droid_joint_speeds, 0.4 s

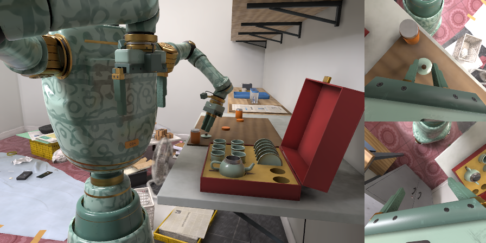R joints 110 43 -82 124 -116 122 -139, 383 -156 260, 0 0 -100, 0 100 0, 110. L joints 75 116 -102 128 123 -77 84, 169 427 53, -21 -34 -92, -85 52 0, 34. Torso joints 288. Base. Camera 823 -562 362, -61 76 -23, 78 63 1

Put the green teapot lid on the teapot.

[0.00, 0.00, 0.00, 0.00, 0.00, 0.00, 0.00, 0.00, -0.02, -0.10, -0.10, -0.07, -0.09, 0.12, -0.06, 1.00, 0.000, 0.000, 0.000, 0.000]
